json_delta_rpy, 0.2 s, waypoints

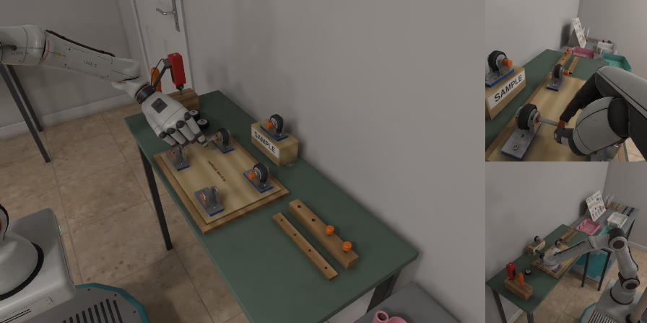R 642 88 71, 47 -18 -86, -4 -98 18, 1, tips 21 52 176, 22 84 178, 9 64 89, -14 61 79, -31 59 72. Base. Camera 321 -718 665, 39 68 -62, 85 -52 -3

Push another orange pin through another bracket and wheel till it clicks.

{"arm": {"position": {"x": 4.8, "y": -0.2, "z": 0.1}, "grip": 0.00, "thumb": {"thumb_x": 3.3, "thumb_y": 29.6, "thumb_z": -11.8}, "index": {"index_x": 5.2, "index_y": -29.0, "index_z": -11.8}, "middle": {"middle_x": -0.1, "middle_y": 0.0, "middle_z": -0.2}, "ring": {"ring_x": -0.6, "ring_y": -0.2, "ring_z": 0.3}, "little": {"little_x": 1.1, "little_y": -0.7, "little_z": 0.9}}, "base": {"forward": 0.1, "left": 0.0, "turn_left": 0.0}}
